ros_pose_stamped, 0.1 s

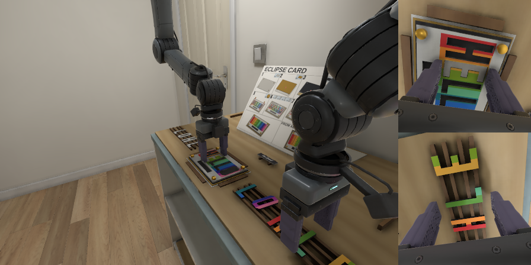R -51 -341 52, 0 0 -100, -99 17 0, 74. L 22 1 34, 0 0 -100, 99 -17 0, 65. Base. Camera -324 -443 348, 51 77 -38, 81 -58 -8
right_pose: {position: {x: -0.0508, y: -0.3413, z: 0.0524}, orientation: {x: -0.643, y: 0.766, z: 0.000, w: 0.001}}
right_gripper: {position: 0.0742}
left_pose: {position: {x: 0.0221, y: 0.0008, z: 0.0341}, orientation: {x: -0.765, y: -0.644, z: 0.000, w: 0.000}}
left_gripper: {position: 0.0650}
base: {forward: 0.0000, left: 0.0000, turn_left: 0.000}

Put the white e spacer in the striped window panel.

right_pose: {position: {x: -0.0508, y: -0.3413, z: 0.0525}, orientation: {x: -0.643, y: 0.766, z: 0.000, w: 0.001}}
left_pose: {position: {x: 0.0238, y: 0.0085, z: 0.0493}, orientation: {x: -0.765, y: -0.644, z: 0.001, w: 0.000}}
base: {forward: 0.0000, left: 0.0002, turn_left: 0.000}
